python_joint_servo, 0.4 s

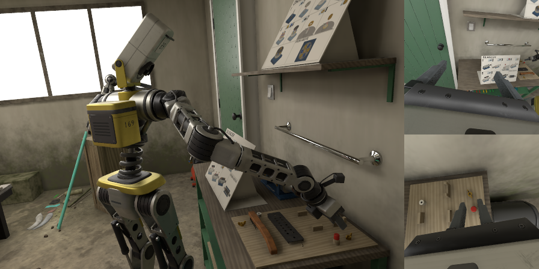R joints 113 134 -128 71 -84 30 -25, 93 -760 85, 44 -42 -80, -68 -73 1, 27. L joints 35 52 19 117 -73 86 -23, 403 257 519, 51 -80 -30, -86 -49 -14, 110. Torso joints 469. Base. Camera -710 -820 552, 82 53 -21, 53 -84 -9
right.servo_j([1.973, 2.345, -2.235, 1.234, -1.458, 0.519, -0.433])
right.gripper.move(0.027)
left.servo_j([0.608, 0.900, 0.329, 2.043, -1.275, 1.493, -0.397])
left.gripper.move(0.110)
torso.move(0.469)
base.move(0.000, 0.000, 0.000)

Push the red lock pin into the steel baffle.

right.servo_j([2.038, 2.342, -2.277, 1.177, -1.431, 0.523, -0.491])
